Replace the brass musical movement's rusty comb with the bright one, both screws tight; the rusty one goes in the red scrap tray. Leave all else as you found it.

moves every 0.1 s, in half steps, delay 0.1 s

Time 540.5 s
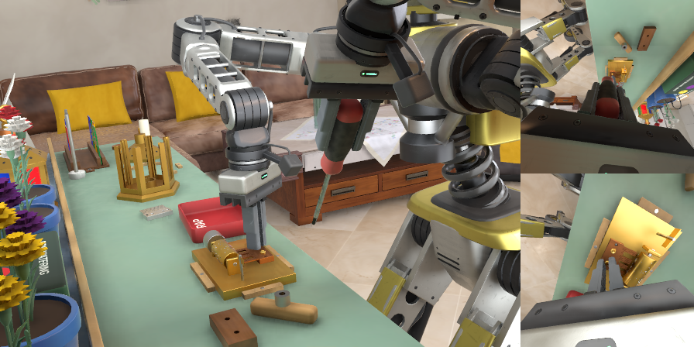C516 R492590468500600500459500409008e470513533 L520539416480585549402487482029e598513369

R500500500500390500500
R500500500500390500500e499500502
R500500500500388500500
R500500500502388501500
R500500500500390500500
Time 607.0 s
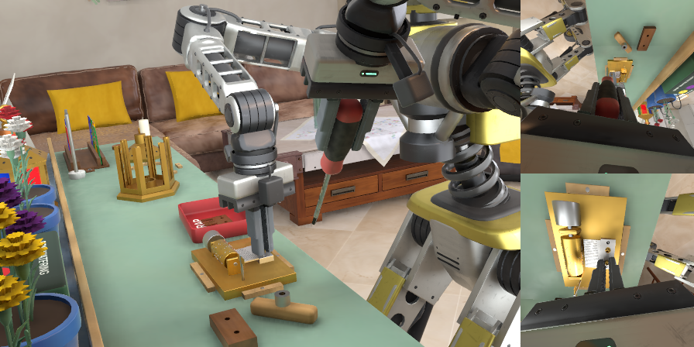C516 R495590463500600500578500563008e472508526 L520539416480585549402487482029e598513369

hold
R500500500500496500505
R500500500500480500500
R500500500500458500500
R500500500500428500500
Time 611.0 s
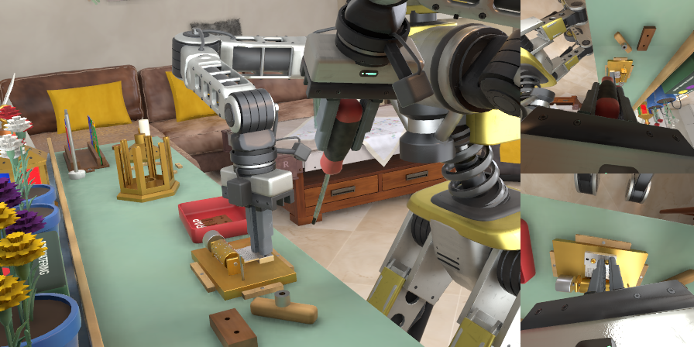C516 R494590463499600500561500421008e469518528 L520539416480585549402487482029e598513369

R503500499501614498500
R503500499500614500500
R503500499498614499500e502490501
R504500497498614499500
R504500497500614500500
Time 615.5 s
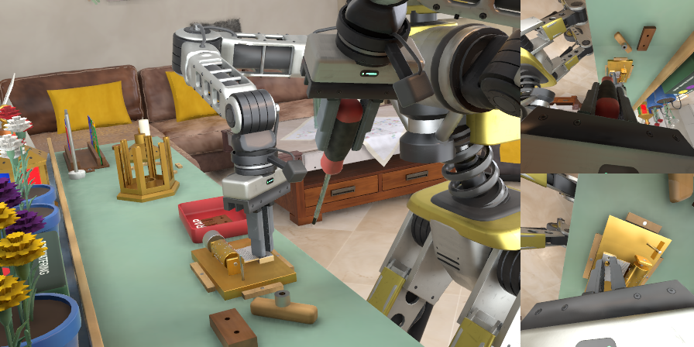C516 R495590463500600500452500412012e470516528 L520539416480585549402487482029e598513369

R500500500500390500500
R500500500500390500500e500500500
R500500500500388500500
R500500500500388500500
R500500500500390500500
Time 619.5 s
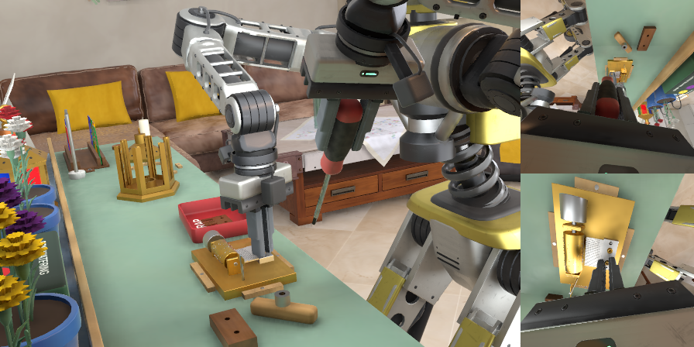C516 R495590463500600500574500567008e472509526 L520539416480585549402487482029e598513369

hold
hold
R501500498498498499505
hold
hold
hold
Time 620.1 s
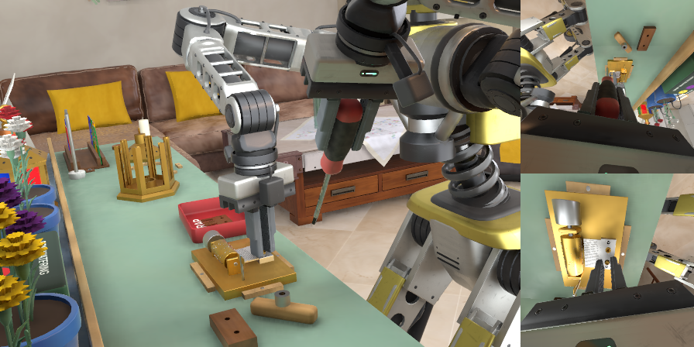C516 R495590463500600500577500564013e472508526 L520539416480585549402487482029e598513369

R499500502500498500500
R499494502500484500500
R500486500500464500500
R500480500500436500500
R499480502502412501500
R498488504500398500500
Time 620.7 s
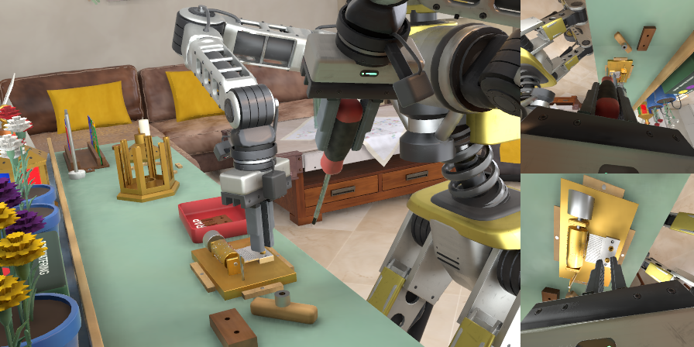C516 R495588463500600500557500582013e472508527 L520539416480585549402487482029e598513369

R498496504500392500500
R498500504500392500500
R498500504500394500500e497508505
R498500504500394500500
R498500504500392500500
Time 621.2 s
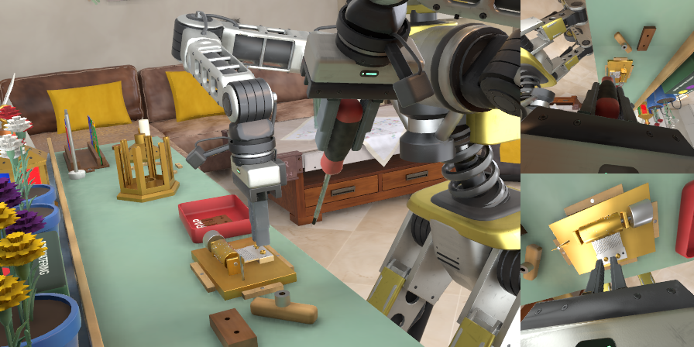C516 R494586464500600500463500593013e471511529 L520539416480585550402487482029e598513369

R499500506500390500500
R499500506500390500500
R498500504500390500500e498506504
R498500504500390500500
R498500504500390500500
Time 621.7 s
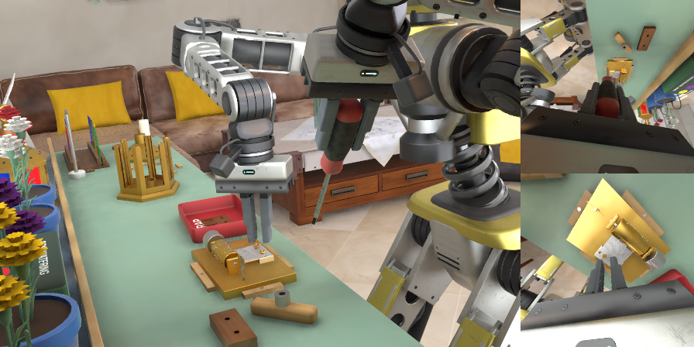C516 R494586465500600500401500517013e470513531 L520538416480585549402487482029e598513369

R498502504500390500500
R498500504500390500500
R498500504500390500500e498500508
R498500504500390500500
R497500505500390500500
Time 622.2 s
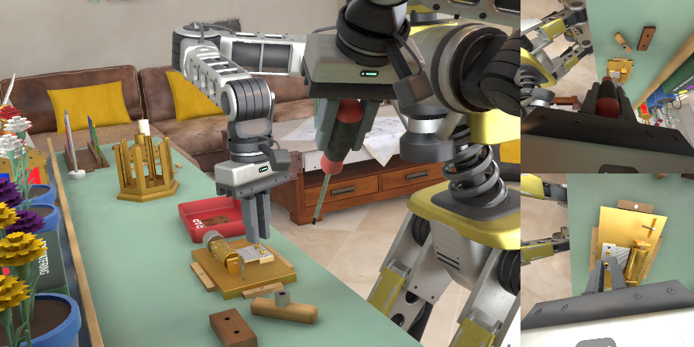C516 R493586466500600500435500424013e469515532 L520539416480585549402487482029e598513369

R499500506500390500500
R500500504500392500500
R499500502500394500500
R496500503500394500500
R497500505500392500500e500500504
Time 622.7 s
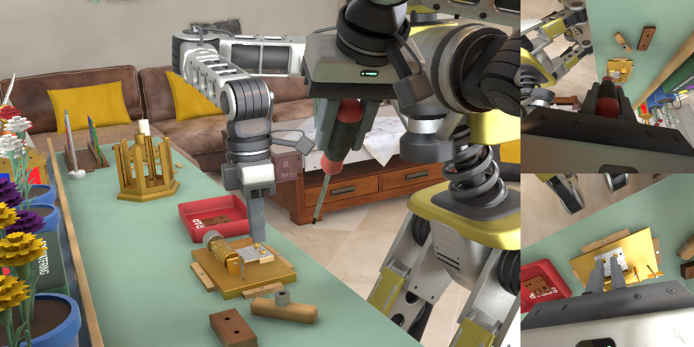C516 R493586467500600500530500405013e469518534 L520539416480585550402487482029e598513369

R500500504500392500500
R498500504500394500500
R498500504500402500500
R498500504500426500500
R499500502500454500500
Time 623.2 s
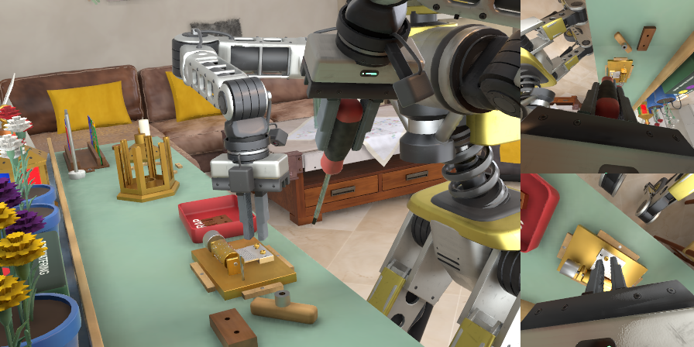C516 R492586468500600500596500472013e468519535 L520539416480585549402487482029e598513369

R500500500500478500500
hold
hold
R500506500500494500500
R500512500500488500500
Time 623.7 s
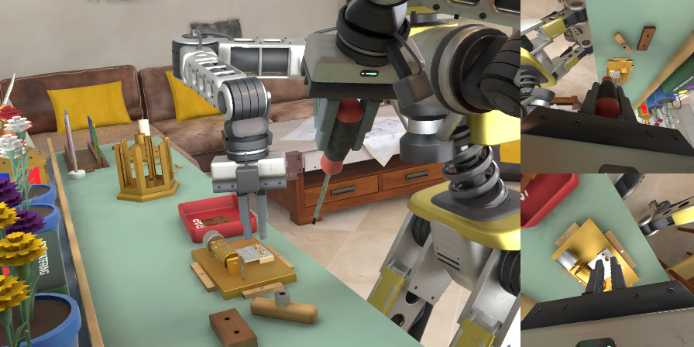C516 R492586468501600500600499493013e468519536 L520539416480585549402487482029e598513369

R499516502500482500500
R499516502502478501500
R499510502502482501500
R500504500500490500494
R500502500500512500500
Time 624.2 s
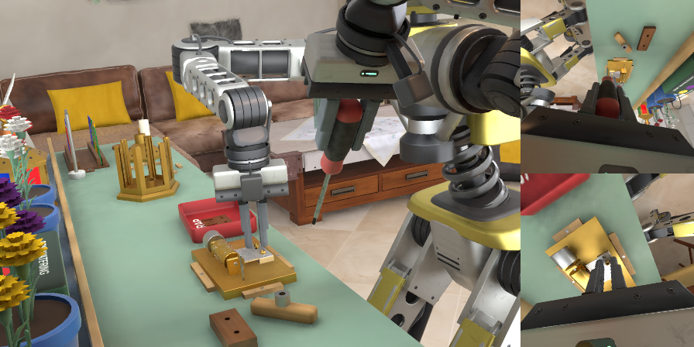C516 R492589469500600501600500509013e468521535 L520539416480585549402487482029e598513369

R500500500499540502500e501492498
R500500500500574500500
R500500500500600500500
R500502500500612500500
R500502500500614500500
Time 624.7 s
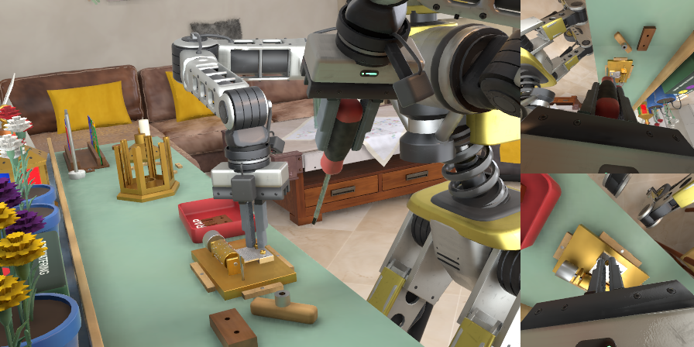C516 R492590469500600500592500461008e468520535 L520539416480585549402487482029e598513369

R500502500500614500500e501494498
R500502500500614500500
R500502500500614500500
R500502500500616500500
R500502500500616500500
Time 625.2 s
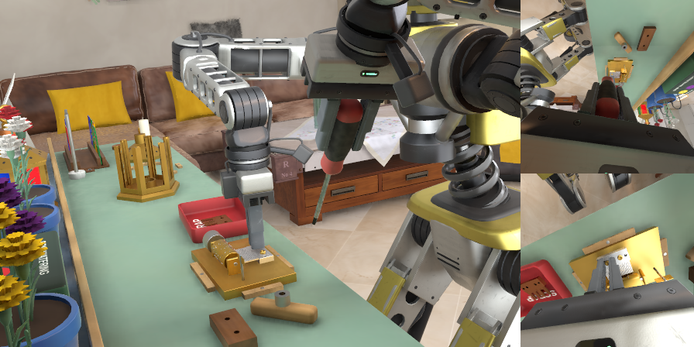C516 R492590469500600500511500401008e468520535 L520539416480585550402487482029e598513369

R500502500500614500500
R500502500500614500500e501492498
R500502500500614500500
R500502500500614500500
R500502500500614500500
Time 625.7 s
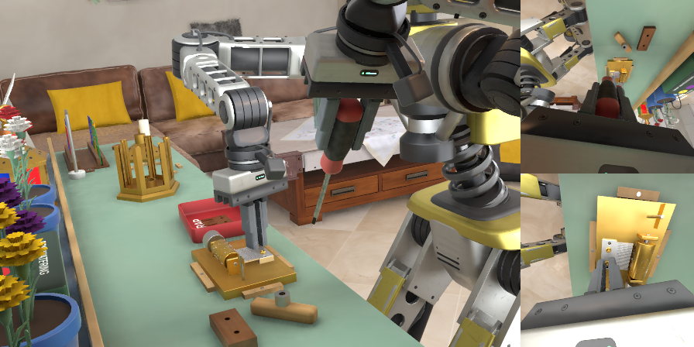C516 R492590469500600500418500443008e468519535 L520538416480585549402487482029e598513369

R500502500500614500500
R500502500500614500500
R500502500500614500500e502492496
R500502500500614500500
R500502500500614500500
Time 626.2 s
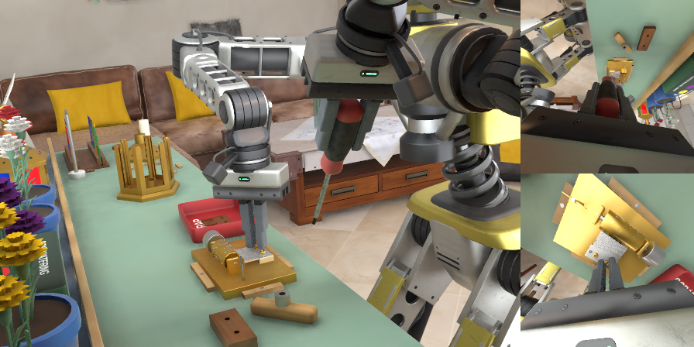C516 R492590469500600500406500535008e468518535 L520539416480585549402487482029e598513369

R500502500500616500500
R500502500500616500500
R500502500500614500500
R500502500500614500500e501492498
R500502500500614500500
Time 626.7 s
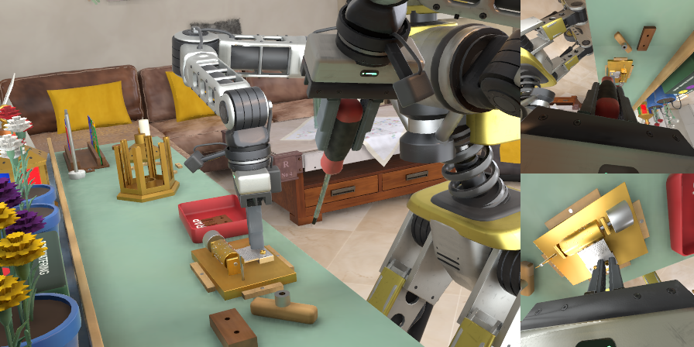C516 R492590469500600500497500600008e468518535 L520539416480585549402487482029e598513369

R500502500500614500500
R500502500500606500500
R500502500500566500500
R500502500500524500500
hold
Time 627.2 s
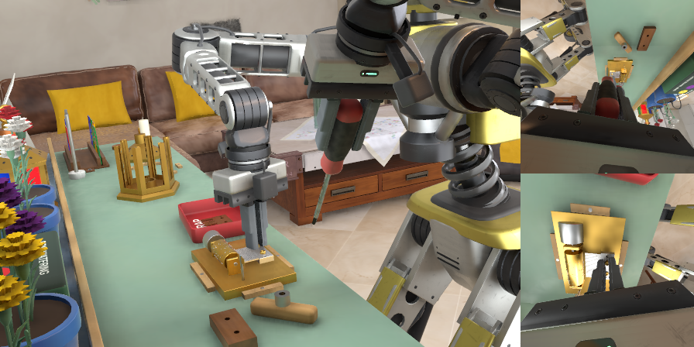C516 R492590469500600500578500563008e469516534 L520539416480585549402487482029e598513369

hold
R500502500500480500505
R500502500500456500500
R500502500500426500500
R500500500500402500500e501498498
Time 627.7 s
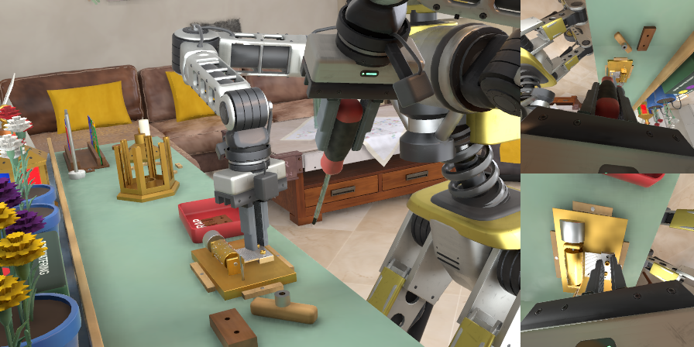C516 R492590469500600500569500572013e469517534 L520539416480585550402487482029e598513369

R500498500500390500500
R500498500500388500500
R500498500500388500500
R500500500500390500500
R500500500500390500500
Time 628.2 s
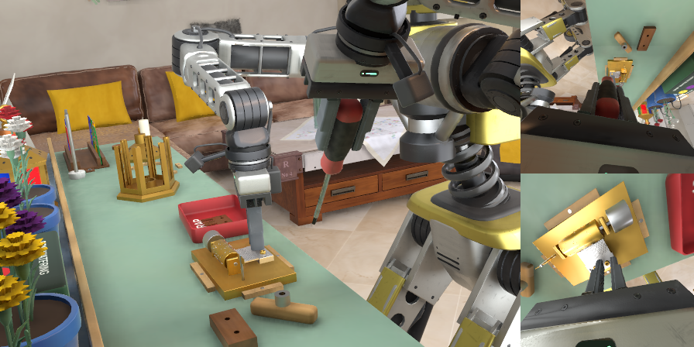C516 R492590469500600500477500597013e468517534 L520539416480585549402487482029e598513369

R500500500500388500500
R500500500500388500500e500502500
R500500500500388500500
R500500500500388500500
R500500500500390500500
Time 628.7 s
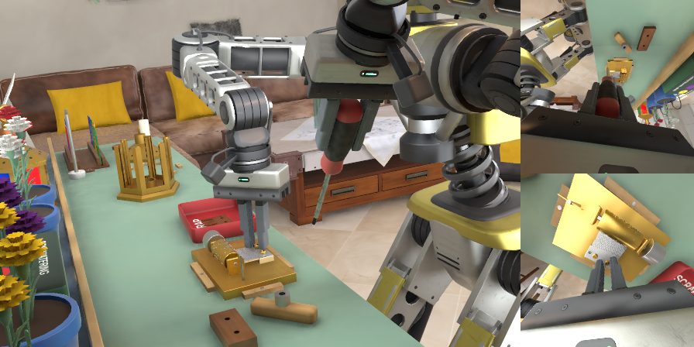C516 R492590469500600500404500529013e468519535 L520539416480585550402487482029e598513369

R500500500500390500500e501496498
R500500500500388500500
R500500500500388500500
R500500500501390498500
R500500500500390500500
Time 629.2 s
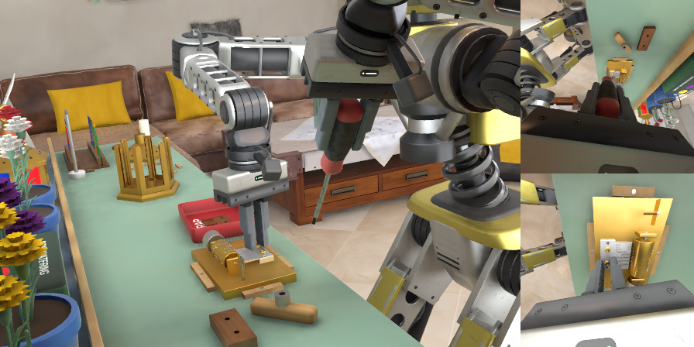C516 R492590469500600500420500440013e468519535 L520538416480585549402487482029e598513369

R500500500500388500500
R500500500500388500500
R500500500500388500500
R500500500500388500500e501494498
R500500500500390500500
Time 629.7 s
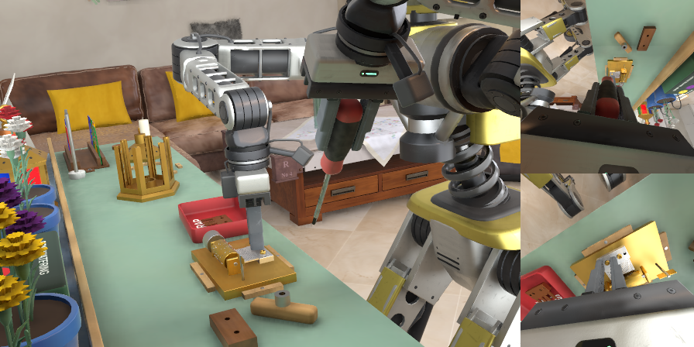C516 R492590469500600500521500402013e468521535 L520539416480585549402487482029e598513369

R500500500500390500500
R500500500500388500500
R500500500500388500500
R500500500500394500500
R500500500500416500500
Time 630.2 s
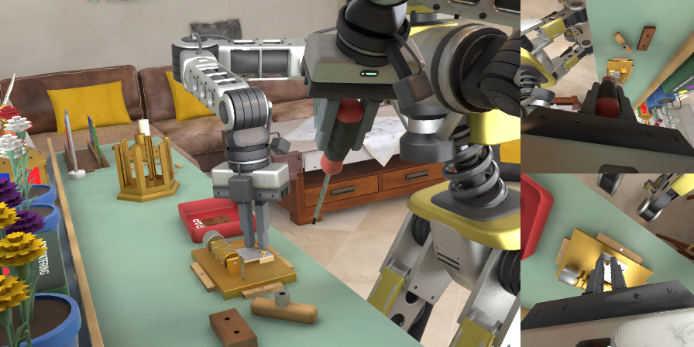C516 R492590469500600500595500469013e468521535 L520539416480585550402487482029e598513369

R500500500500446500494
R500500500500490500500
R500500500500532500500
R500500500500572500500e501492498
R500500500500600500500
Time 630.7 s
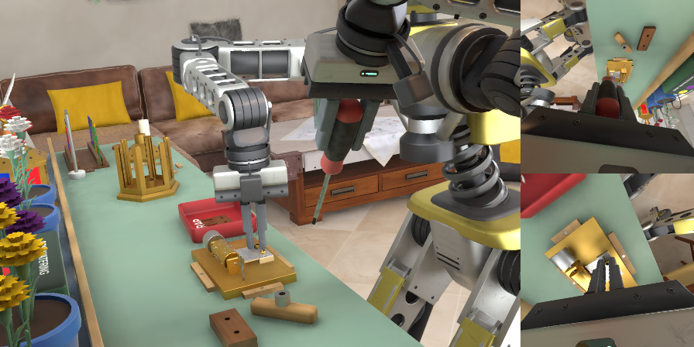C516 R492590469500600500600500500008e468521535 L520539416480585549402487482029e598513369

R500500500502612501500
R500500500500614500500
R500500500500614500500
R500500500500614500500e501494498
R500500500500614500500
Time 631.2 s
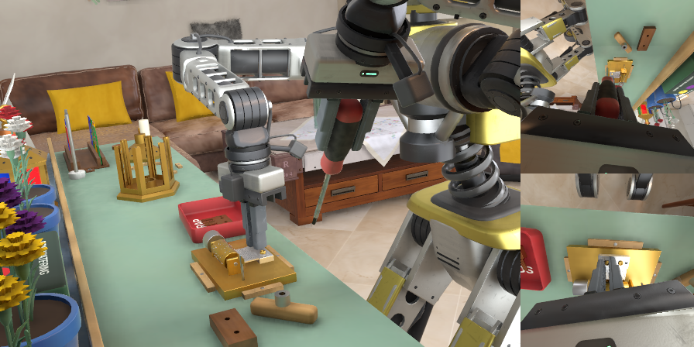C516 R492590469500600500562500422008e468521535 L520539416480585549402487482029e598513369

R500500500500616500500
R500500500500616500500
R500500500500614500500
R500500500500614500500e501496498
R500500500500614500500
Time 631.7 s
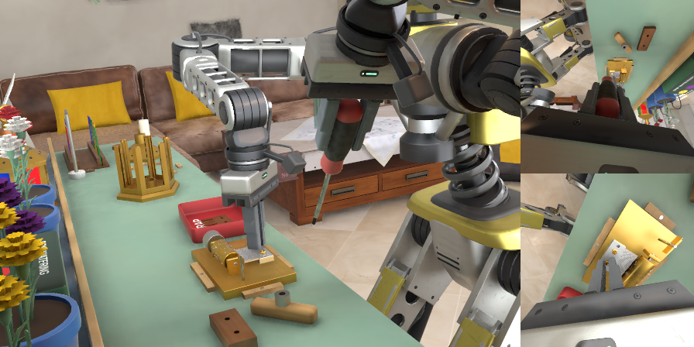C516 R492590469500600500451500413008e468520535 L520539416480585550402487482029e598513369

R500500500500614500500
R500500500500614500500
R500500500500614500500e502492496
R500500500500614500500
R500500500502614501500
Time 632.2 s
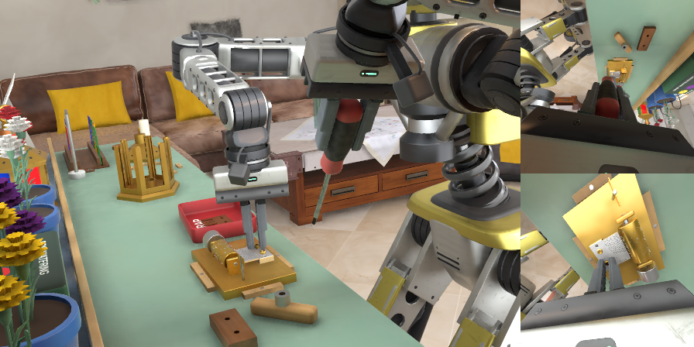C516 R492590469501600500400501501008e468519535 L520539416480585549402487482029e598513369

R500500500500614500500
R500500500500614500500
R500500500500616500500
R500500500502616501500e501490498
R500500500502614501500
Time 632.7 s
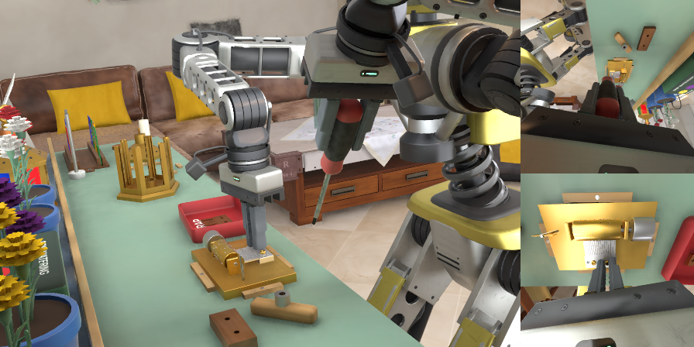C516 R492590469501600500444500583008e468519535 L520539416480585549402487482029e598513369

R500500500500614500500
R500500500500614500500
R500500500500614500500
R500500500500606500500e503490495
R500500500500566500500
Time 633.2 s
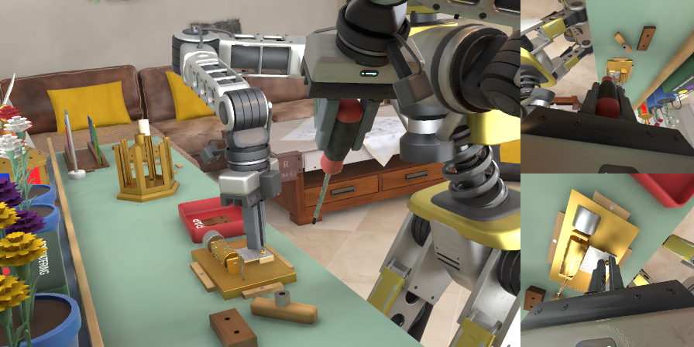C516 R492590469500600500555500584008e469517534 L520539416480585549402487482029e598513369

R500500500500524500500
hold
hold
R500500500500480500505
R500500500500456500500
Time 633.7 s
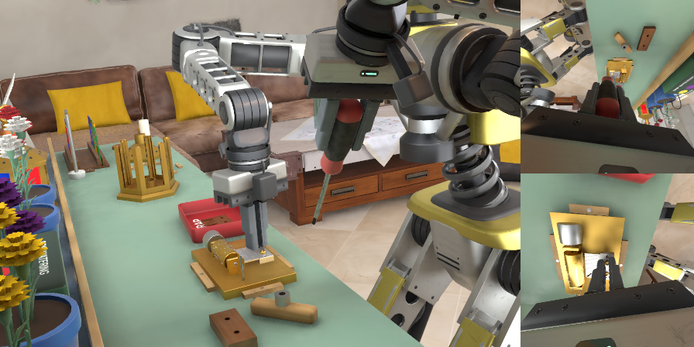C516 R492590469500600500577500564008e469516534 L520539416480585549402487482029e598513369

R500500500500428500500
R500500500500404500500
R500500500500392500500
R500500500500390500500
R499500502500390500500
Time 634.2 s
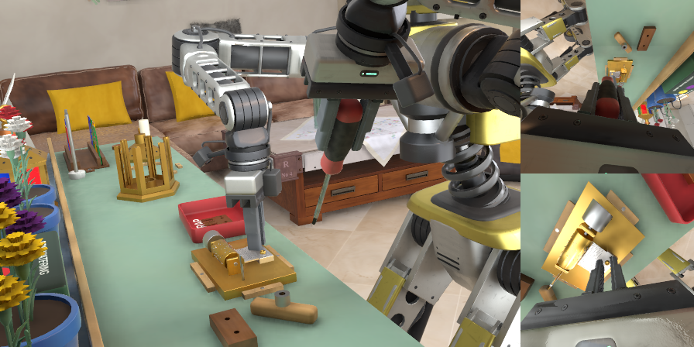C516 R492590469500600500527500596013e469517534 L520539416480585549402487482029e598513369

R499500502500388500500e501498498
R500500500500388500500
R501500498500390500500
R500500500500390500500
R500500500500390500500
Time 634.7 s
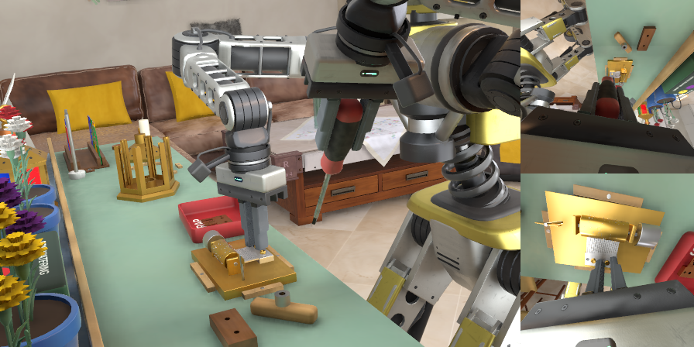C516 R492590469500600500430500572013e468518534 L520539416480585549402487482029e598513369

R500500500500390500500
R500500500498388499500
R500500500498388499500e500498504
R500500500500390500500
R500500500502390501500
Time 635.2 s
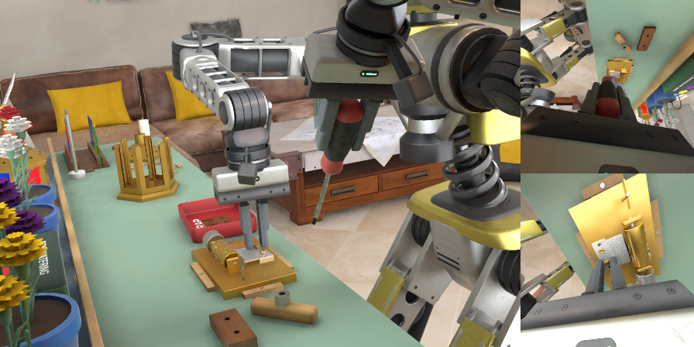C516 R492590469500600500406500467013e468519535 L520539416480585550402487482029e598513369

R500500500500390500500
R500500500500390500500
R500500500500388500500
R500500500500388500500e500496500
R500500500500390500500
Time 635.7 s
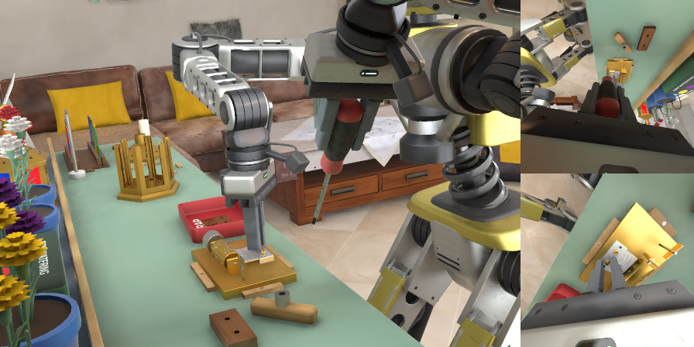C516 R492590469500600500481500402013e468520535 L520539416480585549402487482029e598513369

R500500500500390500500
R500500500500390500500
R500500500500390500500
R502500501500388500500
R500500500500388500500
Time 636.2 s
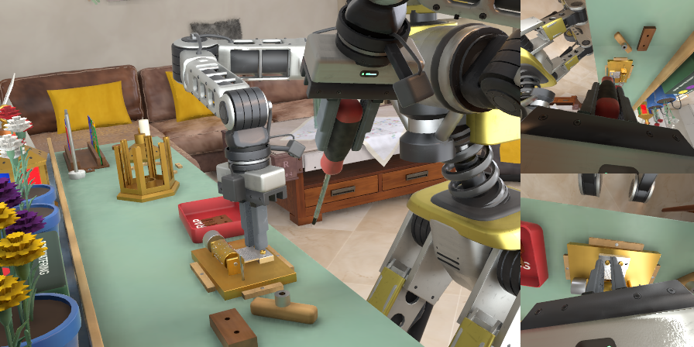C516 R492590469500600500574500433013e468521535 L520539416480585550402487482029e598513369

R500500500502394501500e500494500
R500500500502416501500
R500500500500446500494
R500500500500490500500
R500500500500532500500
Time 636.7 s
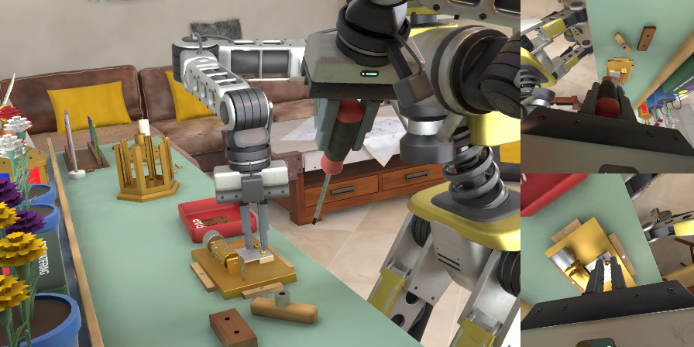C516 R492590469500600500600500507013e468521535 L520539416480585550402487482029e598513369

R500500500500572500500
R500500500500600500500
R500500500500612500500
R500500500500616500500e500494500
R500500500500616500500
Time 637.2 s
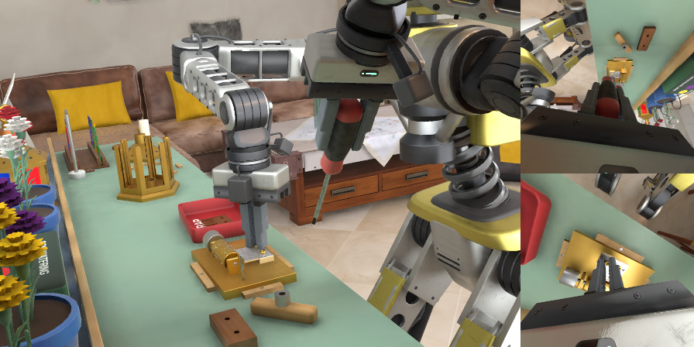C516 R492590469500600500584500445008e468521535 L520539416480585549402487482029e598513369

R500500500500614500500
R500500500500614500500
R500500500500614500500
R500500500500614500500e501494498
R500500500500614500500
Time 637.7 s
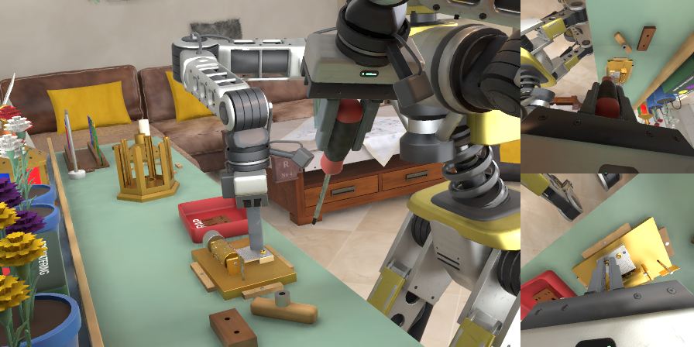C516 R492590469500600500492500400008e468521535 L520539416480585550402487482029e598513369

R500500500500614500500
R500500500500614500500
R500500500500614500500
R499500502500616500500e502494496
R499500502500616500500
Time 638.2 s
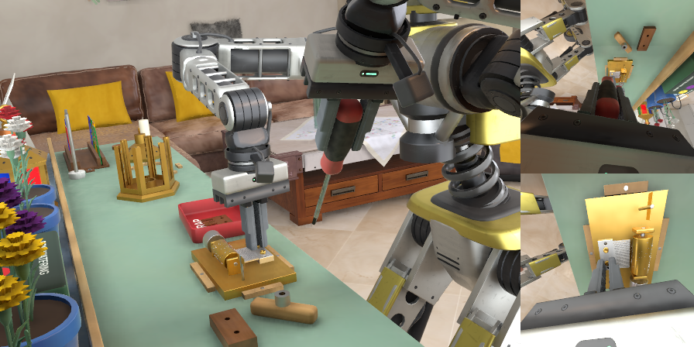C516 R492590468500600500409500459008e468520535 L520539416480585549402487482029e598513369

R500500500502614501500
R500500500502614501500
R500500500500614500500
R500500500499614502500e501492498
R500500500500614500500
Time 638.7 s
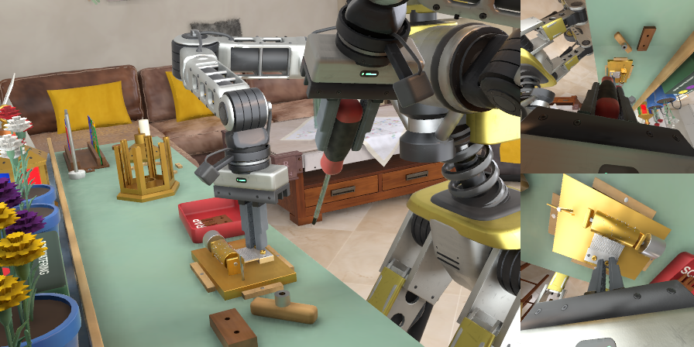C516 R492590469500600500415500552008e468519535 L520539416480585550402487482029e598513369

R500500500500614500500
R500500500500614500500
R500500500500614500500e503492495
R500500500500614500500
R500500500500614500500
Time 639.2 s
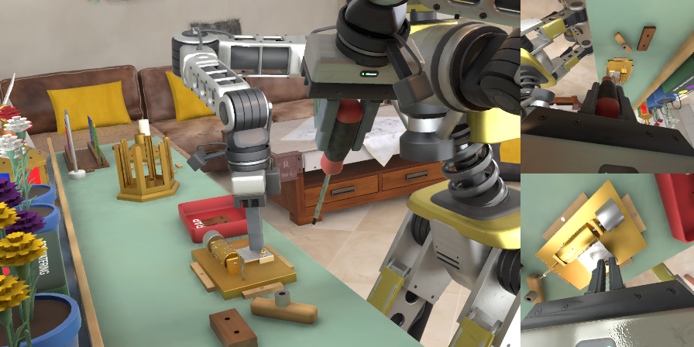C516 R492590469500600500504500600008e468517534 L520539416480585550402487482029e598513369

R500500500500606500500
R500500500500568500500
hold
hold
R500500500500500500500
